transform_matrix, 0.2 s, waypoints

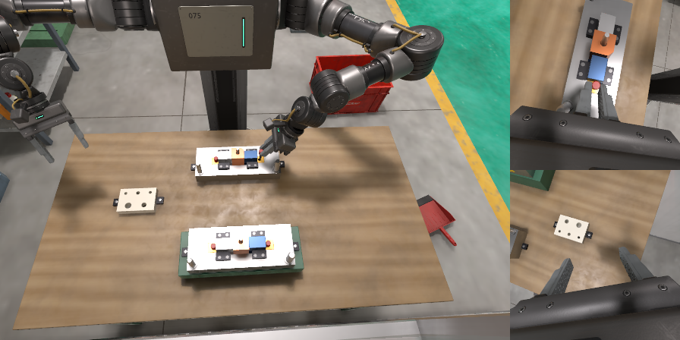R 477 -415 195, 44 25 -86, 49 -87 0, 80. L 436 128 93, 0 -52 -85, -100 1 0, 12. Camera 926 38 836, -49 7 -87, 7 100 3
right matrix: 0.754 0.490 0.438 0.477 0.424 -0.872 0.245 -0.415 0.502 0.001 -0.865 0.195; gripper: 0.080
left matrix: -0.006 -1.000 -0.005 0.436 -0.852 0.007 -0.523 0.128 0.523 0.001 -0.852 0.093; gripper: 0.012

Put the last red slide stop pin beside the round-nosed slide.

right matrix: 0.748 0.498 0.438 0.478 0.431 -0.867 0.251 -0.415 0.504 0.001 -0.864 0.194; gripper: 0.079
left matrix: -0.005 -1.000 -0.005 0.437 -0.852 0.007 -0.524 0.126 0.524 0.002 -0.852 0.087; gripper: 0.000
